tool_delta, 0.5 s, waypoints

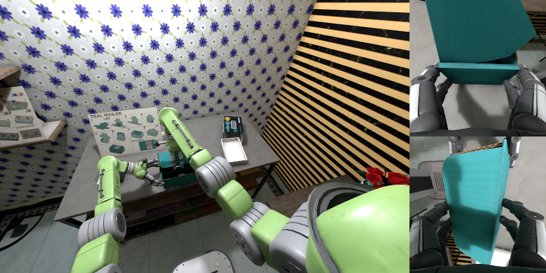R -147 592 436, 0 99 -11, -28 10 95, 88, tips 18 -54 148, 18 50 146, -18 49 146, -18 -52 149. L -251 699 413, 76 61 20, 26 0 -97, 126, tips 18 75 145, 18 -68 147, -18 -59 149, -18 62 148. Base. Camera 1567, 0 70 71, 100 0 0

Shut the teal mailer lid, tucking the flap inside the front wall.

R498500526500500500482t500509500i500482500m500481500r500509501 L500500500499500500486t500486504i500526505m499519502r499482502 B500500500
